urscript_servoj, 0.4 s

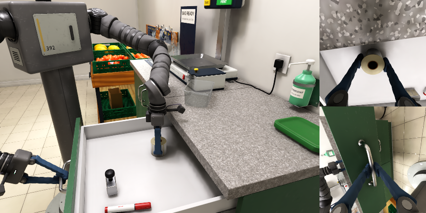R joints -12 55 -18 107 -93 39 -163, 440 -248 29, 48 69 -54, -30 -45 -84, 3. L joints 69 20 -89 74 -136 95 -114, 578 88 37, 0 0 -100, 63 -78 0, 62. Camera 1037 -450 544, -58 70 -42, 77 64 -1
servoj([-0.2010, 0.9561, -0.3105, 1.8748, -1.6229, 0.6743, -2.8517]) # right
rq_move(250) # right
servoj([1.2013, 0.3527, -1.5505, 1.2975, -2.3766, 1.6503, -1.9909]) # left
rq_move(127) # left

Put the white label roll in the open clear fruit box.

servoj([-0.2049, 0.9577, -0.3088, 1.8745, -1.6207, 0.6750, -2.8508]) # right
rq_move(254) # right
servoj([1.2891, 0.3845, -1.5492, 1.3822, -2.3462, 1.7336, -1.9798]) # left
rq_move(147) # left
